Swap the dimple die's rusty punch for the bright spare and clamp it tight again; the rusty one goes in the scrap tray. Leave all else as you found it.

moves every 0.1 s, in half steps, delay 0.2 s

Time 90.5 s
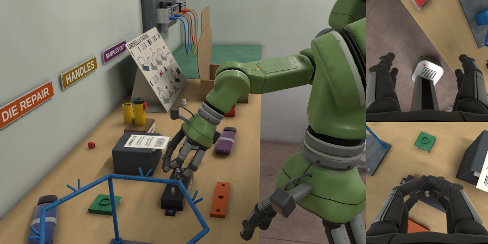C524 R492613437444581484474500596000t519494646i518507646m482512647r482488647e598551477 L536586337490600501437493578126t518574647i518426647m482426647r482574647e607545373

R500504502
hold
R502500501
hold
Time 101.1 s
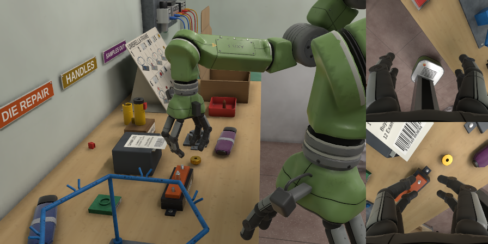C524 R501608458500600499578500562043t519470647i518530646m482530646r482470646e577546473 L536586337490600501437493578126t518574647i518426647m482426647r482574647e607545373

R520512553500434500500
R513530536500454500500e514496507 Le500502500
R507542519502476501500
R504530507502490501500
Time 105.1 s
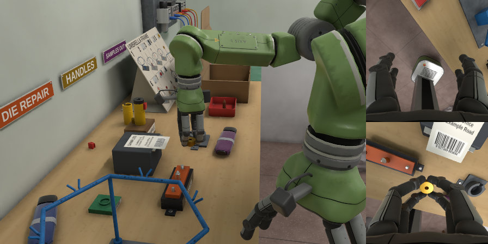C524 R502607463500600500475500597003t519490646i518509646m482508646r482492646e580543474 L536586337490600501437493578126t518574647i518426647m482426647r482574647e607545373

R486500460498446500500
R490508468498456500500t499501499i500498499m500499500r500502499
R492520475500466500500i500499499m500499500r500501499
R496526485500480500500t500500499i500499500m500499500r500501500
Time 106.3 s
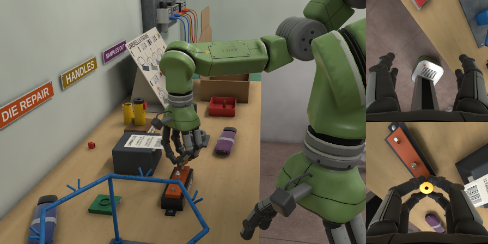C524 R497613451500600500426500567002t519490645i518508645m482508645r482492646e572542470 L536586337490600501437493578126t518574647i518426647m482426647r482574647e607545373

hold
R500500502
R501502504500502500500t500504499i500494498r500507498
R500506502500512500500m500494498
R500508502500526500500t500503499m500495498r500506497
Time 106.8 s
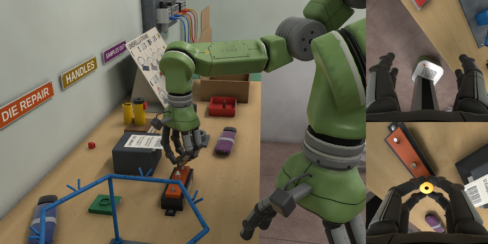C524 R497613451500600500426500568002t519490645i518508645m482508646r482492646e572542470 L536586337490600501437493578126t518574647i518426647m482426647r482574647e607545373

R502508501500532500500t499502499i500495498m500497498r500505497
R502508501500530500500t499501500i500497499m500498499r500503499
R502506500500518502500t499500500i500498500m500499500r500502500
Ri500499500
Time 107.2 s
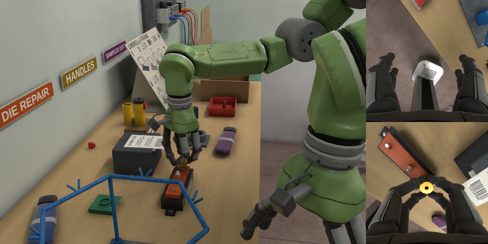C524 R497615451500600500440500580003t519490646i518509646m482508645r482491646e571543470 L536586337490599501437493578126t518574647i518426647m482426647r482574647e607545373

R500502500500502500500m500499500r500501500
Ri500499500
Rm500499500
R500502500500502500500t500499500i500500499r500499500
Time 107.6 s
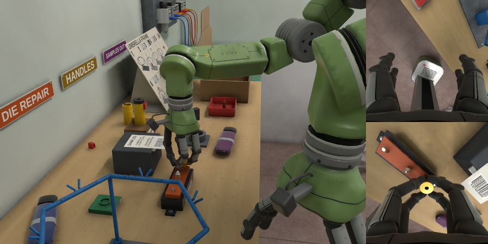C524 R497615451500600500445500583004t518489646i518509646m482509646r482491646e571543470 L536586337490599501437493578126t518574647i518426647m482426647r482574647e607545373

R500502500500522500500m501500500
R500502500500548500500i500501500
R500500500500576500500t500503499i500498500m500497499r500503499
R500500500500598502500t500506498i500493498m500492497r500507497
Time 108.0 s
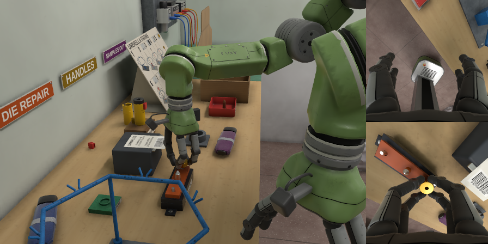C524 R497615451500600500455500589005t519488646i518509645m482509646r482491646e571543470 L536586337490599501437493578126t518574647i518426647m482426647r482574647e607545373

R500500500500608502500t500509496i500488495m500487494r500512495
R500500500499610502500t500507497i500490496m500489495r500510496
R500500500498610500500t500504498i500493497m500492496r500507497
R499500502500612500500t500502499i500495498m500494498r500504499
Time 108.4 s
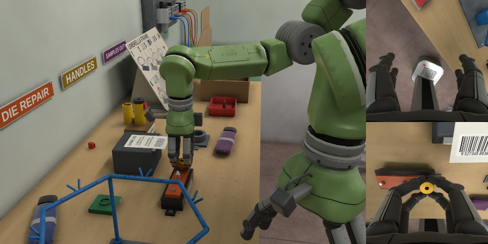C524 R497615451500600500524499597001t519491645i518508645m482508646r482493645e571544470 L536586336490599501437493578126t518574647i518426647m482426647r482574647e607545373

R499500502500610500500i500496498m500495498r500503499
R500500500500610502500t499502500i500496499m500495498
R500500502500612502500
R499500502500610500500
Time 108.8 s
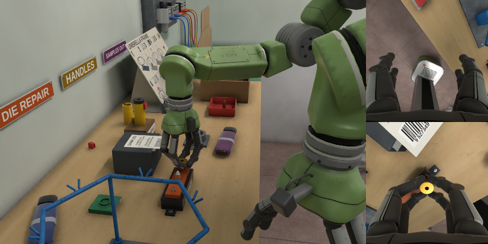C524 R497615451500600500587500549002t519490645i518509645m482509646r482492645e572546470 L536586336490599501437493578126t518574647i518426647m482426647r482574647e607545373

R499500502498610500500t500502499i500497498m500496498r500502499
R500500502500610500500t500500499i500498499m500497499r500501500
R500500502500610500500m500498499r500499500
R500500502500610500500i500499500
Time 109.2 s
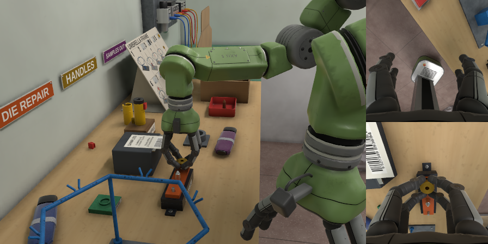C524 R497615451500600500595500469003t519490646i518509646m482509646r482492645e572547470 L536586336490599501437493578126t518574647i518426647m482426647r482574647e607545373

R500500502500610502500t500503499i500495498m500494497r500503498
R500500502500610502500t500506498i500490496m500488495r500509497
R500500502498610500500t500510496i500484493m500483492r500514494
R500500502498610500500i500484493r500514494
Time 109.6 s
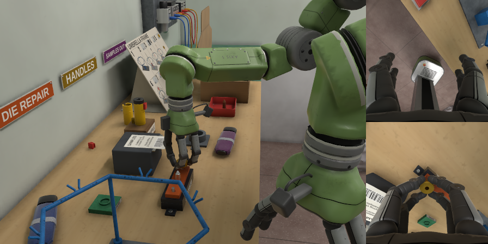C524 R497616451500600501543501410003t519490645i518509645m482509645r482492645e572548470 L536586336490600501437493578126t518574647i518426647m482426647r482574647e607545373

R500500502500610500500t499507497i500487494m500487494r500511495
R500500502500610500500t499505498i500492497m500492497r500508497
R500500502498610500500t499503499i500495498m500494498r500505498
R500500502498610500500t499502499i500497499m500496499r500503499
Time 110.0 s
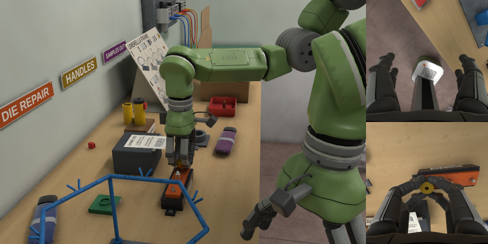C524 R497616451500600500473500404000t519491645i518507645m482507645r482493645e572549470 L536586336490600501437493578126t518574647i518426647m482426647r482574647e607545373

R500500502500610500500t499501499i500498499m500497499r500502499
R500500502500606500500t499501500i500498500m500498500r500502500
R502500501500588500500t500501500i500499500m500499500r500501500
R502500501500564500500t500502499i500498499m500497499r500503499
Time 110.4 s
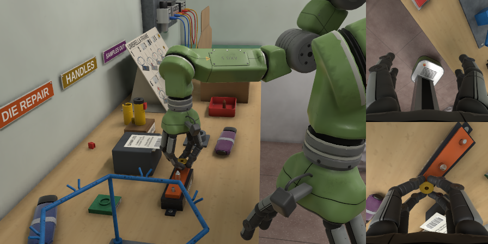C524 R497616451500600500411500454002t519490646i518508645m482508646r482492645e572549470 L536586337490599501437493578126t518574647i518426647m482426647r482574647e607545373

R502502501500536500500t500502499i500499499m500498499r500502499
Rt499501500m500499499
Rr500501500
Ri500499500
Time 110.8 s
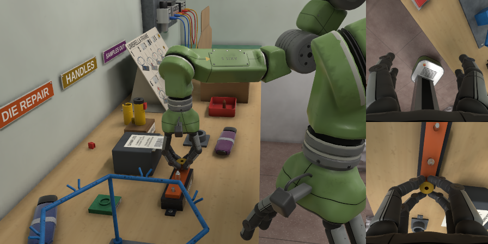C524 R497616451500600501400500502003t519490646i518509646m482508646r482492646e572550470 L536586337490600501437493578126t518574647i518426647m482426647r482574647e607545373

Rt500501500
R500500502500494500500t500500499m500499500
R500500502500488500500t500499500i500501500m500501500r500499500
R500500502500470500500t500498500
R502500501500450500500t500498500i500502500m500503500r500498500
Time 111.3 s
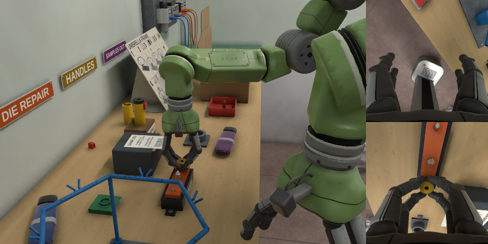C524 R497616451500600500400500500004t519490646i518509646m482509646r482491646e572550470 L536586336490600501437493578126t518574647i518426647m482426647r482574647e607545373

R502500501500424500500t500497500i500503500m500503500r500498500
R502500500500402500500t500494500i500506499m500508500r500494499
R500500500500392500500t499493501i500507500m500509501r500493500
R502500501500392500500t499496500m500506500
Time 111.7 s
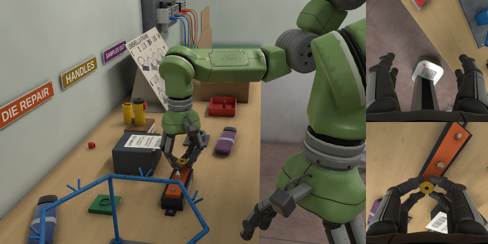C524 R497616451500600501410500457011t519487646i518513646m482512646r482488646e572550470 L536586336490600501437493578126t518574647i518426647m482426647r482574647e607545373

R502498501500392500500i500503501m500502501r500497501
R502498500500390500500
R502498500500390500500
R500498502500392500500
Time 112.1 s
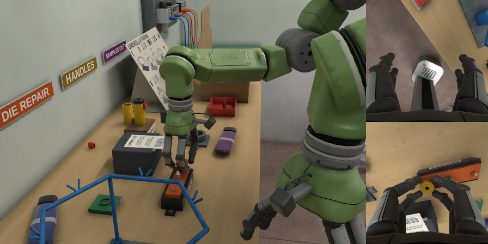C524 R497616451500600500469500405021t518481646i518519646m482518647r482482646e572549470 L536586337490600501437493578126t518574647i518426647m482426647r482574647e607545373

R500498502500392500500
R500498500500390500500
R502500500500390500500
R502498500500392500500
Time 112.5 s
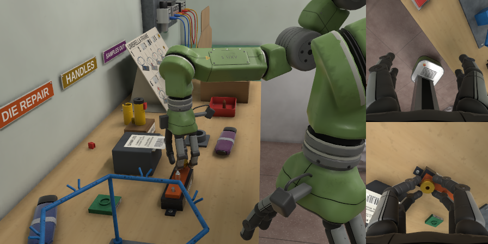C524 R497616451500600500548500412021t518482646i518519646m482518647r482481647e572548470 L536586337490600501437493578126t518574647i518426647m482426647r482574647e607545373

R502498501500392500500
R502498501500390500500
R502500501500390502500
R502498500500392502500
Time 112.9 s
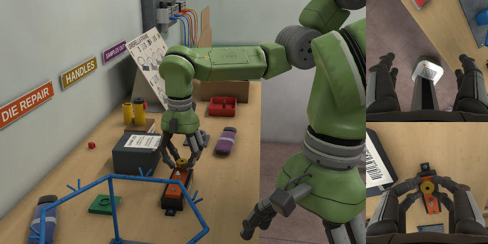C524 R497616451500600500593500464021t518482646i518519646m482518647r482481647e572547470 L536586337490600501437493578126t518574647i518426647m482426647r482574647e607545373

R502500501502392500500
R500498502500390500500
R500498502500390500500
R500498500500392500500
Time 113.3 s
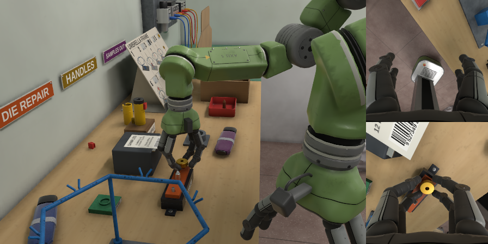C524 R497616451500600500585500552021t518481646i518519646m482518647r482481647e572546470 L536586337490600501437493578126t518574647i518426647m482426647r482574647e607545373

R502500500500392500500
R502498500500392500500
R502498501500390500500
R502498501500394500500
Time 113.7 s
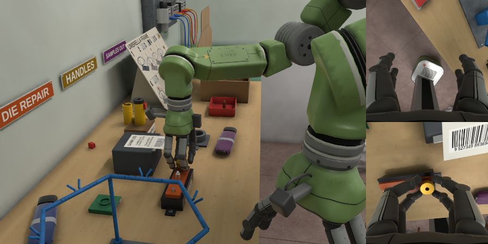C524 R497616451500600500521500598021t518482646i518519646m482518647r482481647e571545470 L536586337490600501437493578126t518574647i518426647m482426647r482574647e607545373

R502500501500412500500
R502500500500436500500
R502498500500466500500
R502498501
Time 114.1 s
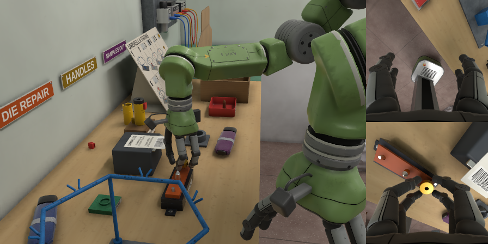C524 R497616451500600500453500588021t518482646i518519646m482518647r482481647e571544470 L536586337490600501437493578126t518574647i518426647m482426647r482574647e607545373

hold
hold
Rt500502501i500498500m500496500r500503500
Rt500504501i500495500m500494500r500505500
Rt500504500m500494500r500505500
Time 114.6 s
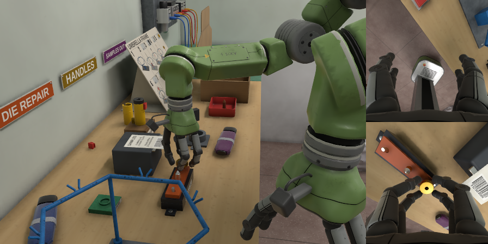C524 R497616451500600500445500583021t518482646i518519646m482518647r482481647e571543470 L536586337490600501437493578126t518574647i518426647m482426647r482574647e607545373

Rt500506500i500495500r500505500
Rt500502500i500499500r500501500
Rt500505498i500494498m500493497r500507497
Rt500509496i500488495m500486494r500513495
hold
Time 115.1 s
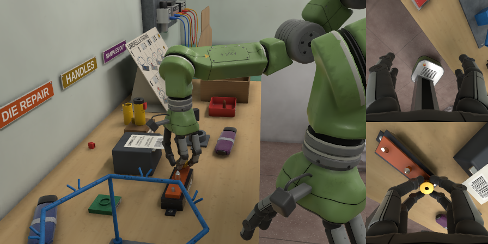C524 R497616451500600500445500583010t518487647i518513646m482512647r482487647e571544470 L536586337490600501437493578126t518574647i518426647m482426647r482574647e607545373

R500498500500502500500t500508497i500490496m500488495r500511496
R500498500500522500500r500509496
R500498500500548502500
R500498500499578502500i500493497
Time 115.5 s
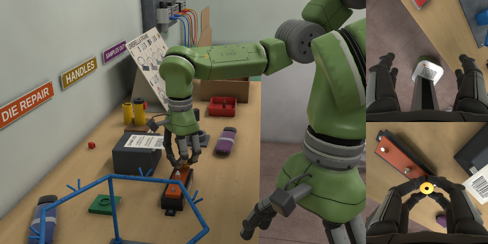C524 R497616451501600500445500584003t518490646i518509645m482508645r482492645e571544470 L536586337490600501437493578126t518574647i518426647m482426647r482574647e607545373

R500498500498598500500m500490496r500508497
R500498500500608500500i500492497m500489495r500509496
R500498500500610500500t500507497m500488495
R500498500500610502500
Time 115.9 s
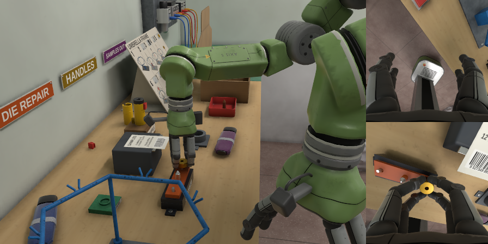C524 R497616451500600500495500600002t519491646i518509645m482508645r482492645e572545470 L536586337490599501437493578126t518574647i518426647m482426647r482574647e607545373

R500498502500610502500t500506498m500489496r500508497
R500498502500610500500t499505498i500493497m500491496r500507497
R499498502498610500500t499504499i500494498m500492497r500506498
R498498500500610500500t499502499i500497499m500494498r500504499
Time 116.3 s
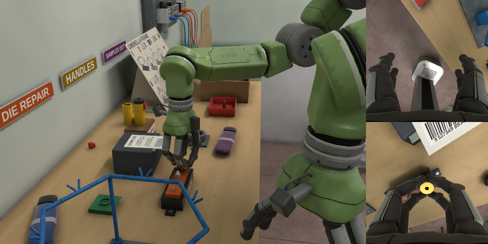C524 R497616451500600500561500579001t519491645i518509645m482508646r482492645e572546470 L536586337490600501437493578126t518574647i518426647m482426647r482574647e607545373

R500498502500610500500t500501499i500498499m500496498r500502499
R500498502500610502500i500499500m500497499r501500500
R500498502500610502500t499500500i501500500r500499500
R500498502500610500500t499501499i500498499m500495498r500501499
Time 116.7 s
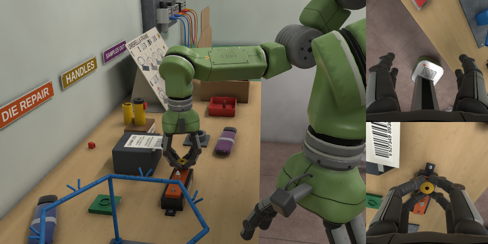C524 R497616451500600500600500499003t519490646i518510645m482509646r482491646e572547470 L536586336490599501437493578126t518574647i518426647m482426647r482574647e607545373

R500500502500610500500t499503499i500495498m500493497r501504499
R500500502500610500500
R500498502498610500500t500506498i501492497m501489496r501507498
R500498502498610500500r501507497
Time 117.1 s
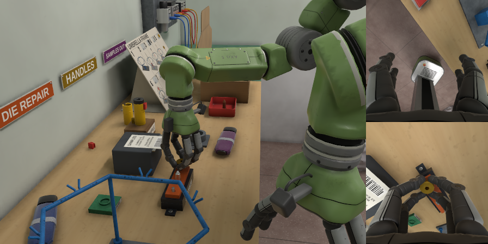C524 R497616451500600500575500434004t518490646i518510646m482509646r482491646e572548470 L536586336490600501437493578126t518574647i518426647m482426647r482574647e607545373

R500498502500610500500t500504499i501495498m501492497r501504498
R500498502500610500500t499502499i501497499m501495498r501502499
R500500502500610500500t499501499i501498499m501496498r501500499
R500500502500610500500t499500500i501499500m501497499r501500500
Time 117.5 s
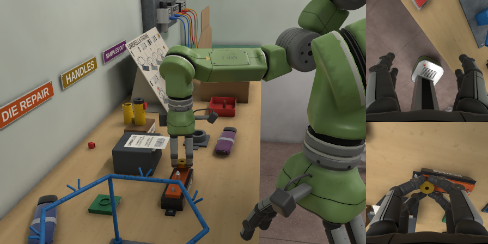C524 R497616451500600500493500400002t519491646i518509645m482508646r482492646e572549470 L536586336490600501437493578126t518574647i518426647m482426647r482574647e607545373

R500498502500610500500i501500500m501498499r501500500
R500498502500610500500t500502499i501498499m501496498r501502499
R500500502500606502500i501499499m501497498r501502499
R502500501500588502500t500502499i501500500m501498499r501501500
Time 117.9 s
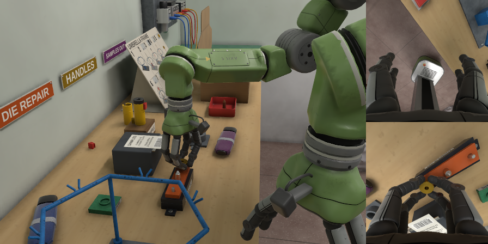C524 R497616451500600500422500437004t518489646i518509646m482509646r482490646e572549470 L536586336490599501437493578126t518574647i518426647m482426647r482574647e607545373

R502498501500564500500t499503499i501498499m501496499r501504499
R502498501498534500500t499506498i501494498m501492497r501508497
R500500502498512500500t499505498i501495498m501492497r501506498
R500498502500502500500t500503499i501497499m501494498r501504499
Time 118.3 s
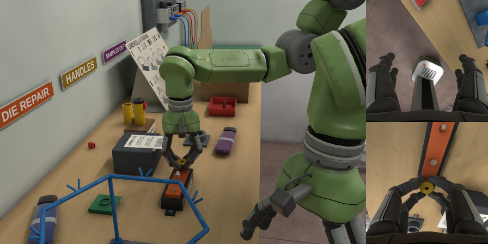C524 R497616451500600501400500492004t519490646i518510645m482509646r482490646e572550470 L536586337490600501437493578126t518574647i518426647m482426647r482574647e607545373

Rt500502499i501499499m501496498r501502499
Rt499501499i501499499m501497498r501501499
Rm501498499r501501499
R502498501500496500500t500501500i500499500m500499500r500501500
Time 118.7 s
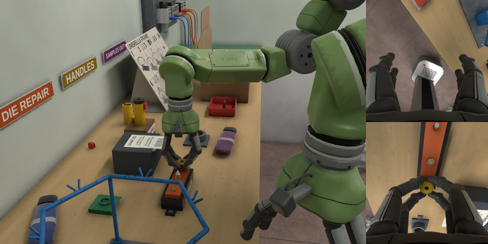C524 R497616451500600500400500502003t519490646i518509645m482508646r482491646e572550470 L536586336490600501437493578126t518574647i518426647m482426647r482574647e607545373

R502498501500490500500t501500500i500500501m500500501r500500501
R502498501500472500500t500499500i500501500m500501500r500499500
R502500501500450500500t500498500i500502500m500502500r500498500
R502500500500424500500t499497500i500502499m500503499r500498499
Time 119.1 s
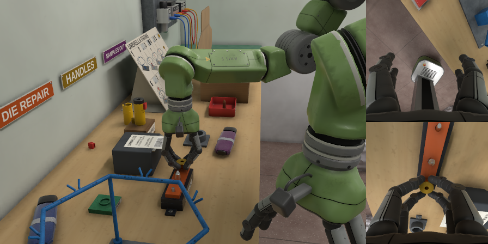C524 R497616451500600500400500496005t519489646i518510646m482509647r482489647e572550470 L536586336490600501437493578126t518574647i518426647m482426647r482574647e607545373

R502500500500402500500t500493500i500506500m500509500r500494500
R502500501500392500500t499492500i500507500m500510500r500494500
R500498502500392500500t500495501i500506501
R500498502500392500500t500499501i500502501m500503501
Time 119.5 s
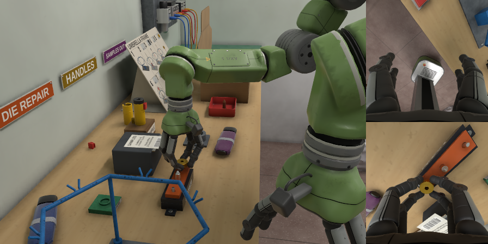C524 R497616451500600500420500440015t519484646i518515646m482514646r482485646e572550470 L536586337490600501437493578126t518574647i518426647m482426647r482574647e607545373

R502500500500390500500
R502500500500390500500t500501500
R502498501500390500500m500499500
R502498501500392500500
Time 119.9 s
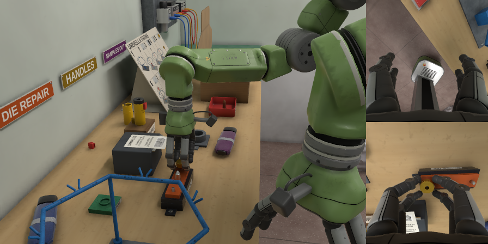C524 R497616451500600500489500401021t519481647i518518647m482519647r482482646e572549470 L536586337490600501437493578126t518574647i518426647m482426647r482574647e607545373

R502500500500392500500
R500498500500390502500
R502498501502390501500
R502498501502392500500
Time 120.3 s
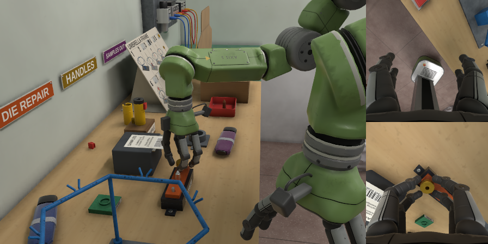C524 R497616451500600500564500423021t519482647i518518647m482519647r482482646e572548470 L536586337490600501437493578126t518574647i518426647m482426647r482574647e607545373

R502500500500392500500
R500498500500392500500
R502498501500390500500
R502498501500390500500
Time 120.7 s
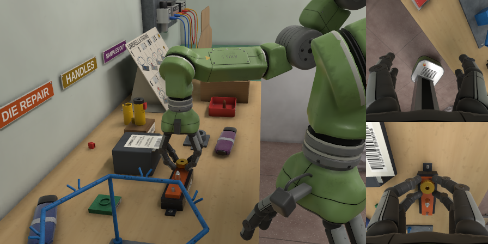C524 R497616451500600500600500494021t519482647i518518647m482519647r482482646e572547470 L536586337490600501437493578126t518574647i518426647m482426647r482574647e607545373

R502500501500390500500
R500498500500392500500
R502500501500392500500
R500498502500390502500
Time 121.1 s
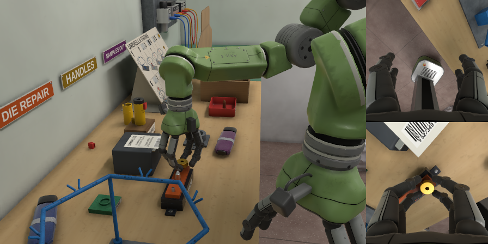C524 R497616451500600500573500568021t519482647i518518647m482519647r482482646e572546470 L536586337490600501437493578126t518574647i518426647m482426647r482574647e607545373

R502500501500390500500
R502498500500392500500
R502498500500396500500
R500498500500412500500
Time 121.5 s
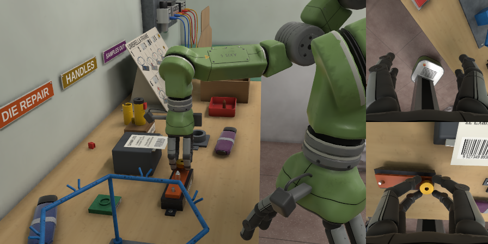C524 R497616451500600500511500599021t519482647i518518647m482519647r482482646e571545470 L536586337490600501437493578126t518574647i518426647m482426647r482574647e607545373

R502500501500436500500
R502498501500466500500
hold
R502500501500498500500
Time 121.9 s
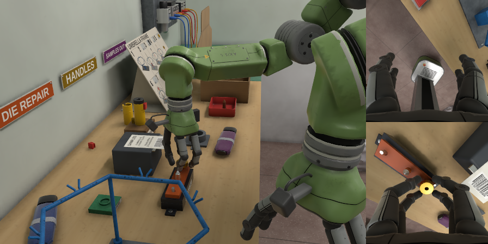C524 R497616451500600500449500586021t519482647i518518647m482519647r482482646e571544470 L536586337490600501437493578126t518574647i518426647m482426647r482574647e607545373

hold
hold
R500498500t500503500i500497500m500497500r500502500
Rt500506500i500495500m500494500r500504500
Ri500495500r500504500
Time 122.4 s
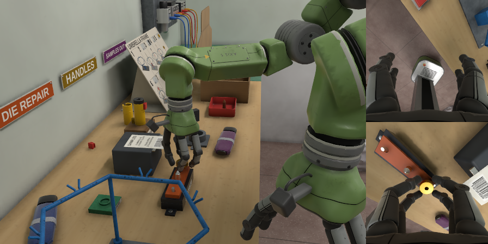C524 R497616451500600500444500583021t519482647i518518647m482519647r482482646e571544470 L536586337490600501437493578126t518574647i518426647m482426647r482574647e607545373

Rt500505500i500495500m500495500r500504500
Rt500501500i500499500m500499500r500502500
Rt500504498i500494498m500494497r500506498
R502498501500504500500t500501500i500499500m500498500r500504500
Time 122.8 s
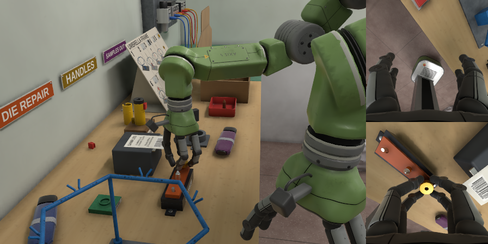C524 R497616451500600500444500583011t519487647i518514647m482514647r482485646e571544470 L536586337490600501437493578126t518574647i518426647m482426647r482574647e607545373

R502498501500524500500t500504499i500495498m500494498r500505498
R500498502500548502500t500507497i500491496m500490496r500509496
R500500502500576502500t500509496i500489495m500488494r500510495
R500498500500598500500t500506497i500493497m500492496r500507497
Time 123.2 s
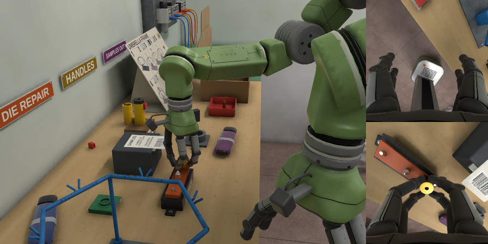C524 R497616451500600500451500587005t519489647i518510646m482511647r482488646e571544470 L536586337490600501437493578126t518574647i518426647m482426647r482574647e607545373

R502498500498608500500t499505498i500494498m500491497r500507497
R500496500499610502500t499505498i500493497m500490496r500508497
R500498500500610500500i500492497m500489496r500510497
R500498500500610500500r500509497
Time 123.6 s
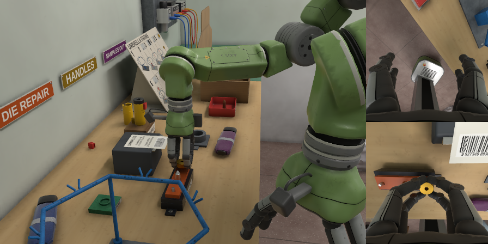C524 R497616451500600500525500597000t519493645i518507645m482509646r482490645e572545470 L536586337490600501437493578126t518574647i518426647m482426647r482574647e607545373

R500498500500610500500t499504498i500494497m500491496r500507497
R500498500500610502500t499502499i500497499m500494498r500504498
R500498500500610502500t499501500i500498500m500496499r500503499
R500498500500610500500t499500500i500499500m500497499r500501500
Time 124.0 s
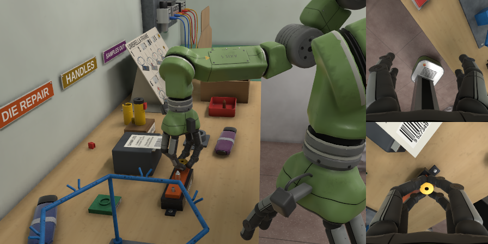C524 R497616451500600500588500548000t519493645i518507645m482509646r482490645e572546470 L536586337490600501437493578126t518574647i518426647m482426647r482574647e607545373

R500498500500610500500t500499500i500499500m500497499
R498498500500610502500i500501500m500498499r500500499
R498498500500610502500r500499500
R500498500498608500500i500501500m500498499
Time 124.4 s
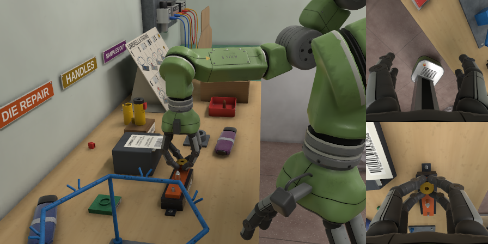C524 R497616451500600500595500469000t519492645i518508646m482510646r482489646e572548470 L536586337490599501437493578126t518574647i518426647m482426647r482574647e607545373

R500498500498608500500t499501500i500497499m500495498r500503499
R499498502500610500500t499504498i500493497m500491496r500507497
R499498502500610500500t499505498i500492497m500490496r500508497
R498498500500610502500i500494498
